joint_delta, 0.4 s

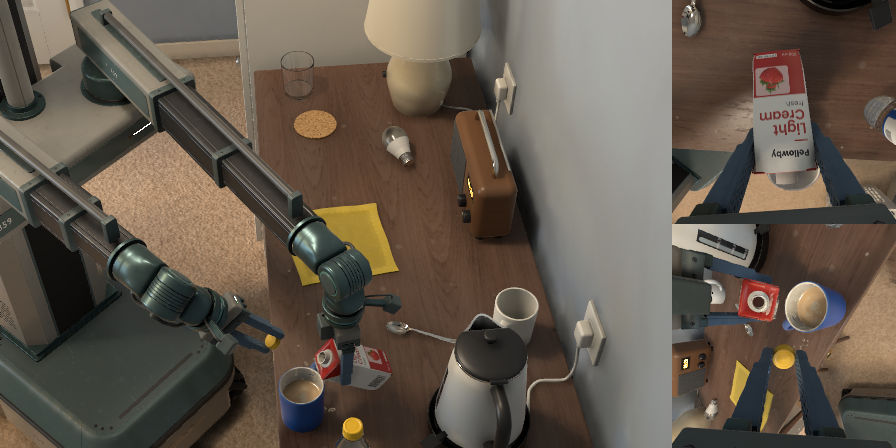R joints 4 76 86 36 -73 -163, 690 -81 938, 33 54 -77, -33 -70 -63, 26. L joints -14 178 188 1 -91 -112, 791 -13 884, -2 -1 -100, 81 -59 -1, 54. Torso joints 634. Camera 1425 -798 2302, -44 53 -73, 77 63 0

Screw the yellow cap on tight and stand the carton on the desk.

R455510510486547543474 L545497497568466458498
